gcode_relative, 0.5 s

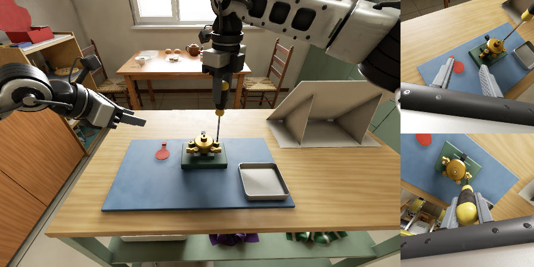R 526 -106 264, 0 0 -100, 67 -74 0, 29. L 503 132 225, 51 -55 -67, -74 -68 0, 48. Base. Head -6 40. Camera 124 -8 477, 76 -8 -65, -10 -100 0

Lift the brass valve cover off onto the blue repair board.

T1 G91 G1 X0.0 Y0.0 Z0.0 A0.0 B0.0 C-62.9 S18.9
